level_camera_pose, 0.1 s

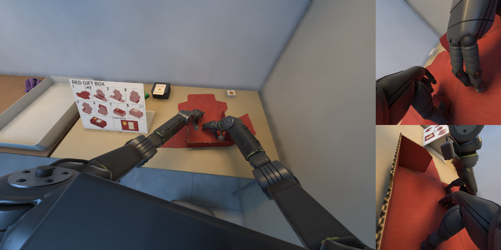R 134 680 429, 0 100 2, -77 -1 64, 81, tips 12 -10 103, 18 89 104, 3 90 105, -10 90 102, -23 87 86. L 72 677 533, 9 97 24, -66 24 -71, 29, tips 13 -11 90, 13 -67 91, 5 -37 63, -8 -34 56, -18 -33 50. Base. Head 16 54. Camera 1473, 0 81 59, 100 0 0
R534670357500600502423499564081t500500500i500500500m500500500r500500500l500500500 L518669383509597524434524429029t500500500i500500500m500500500r500500500l500500500 B500500500 E500500

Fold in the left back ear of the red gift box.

R534674356504600496423506563081m500500504r500500501l499501499 L514662384512596525431526433029t501500500i500499500
